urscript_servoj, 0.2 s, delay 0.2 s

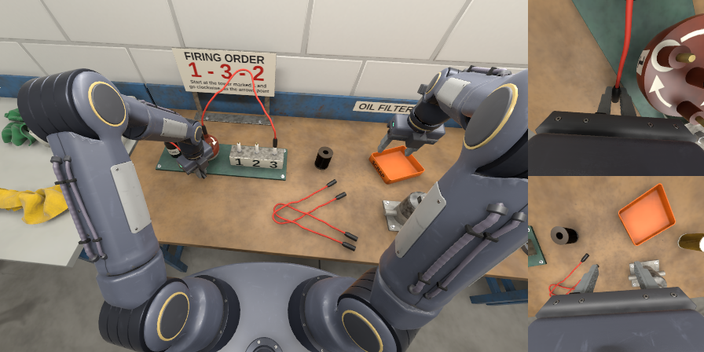R joints -32 23 -62 95 6 56 -20, 460 -377 209, 15 -2 -99, -17 -99 0, 66. L joints -8 43 -14 98 -22 38 64, 499 229 34, 5 5 -100, 75 -66 0, 14. Torso joints 558. Base. Head 0 56. Camera 44 0 700, 55 0 -83, 0 -100 0
servoj([-0.5574, 0.4085, -1.0856, 1.6547, 0.1117, 0.9776, -0.3426]) # right
rq_move(103) # right
servoj([-0.1468, 0.7425, -0.2418, 1.7142, -0.3910, 0.6695, 1.1191]) # left
rq_move(222) # left
set_torso([0.558])
set_base([0.000, 0.000, 0.0000])
set_head([0.0007, 0.9838])

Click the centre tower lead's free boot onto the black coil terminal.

servoj([-0.1959, 0.6085, -0.2518, 1.8184, -0.5186, 0.6306, 0.9908]) # left
rq_move(255) # left
set_base([0.000, 0.000, 0.0001])
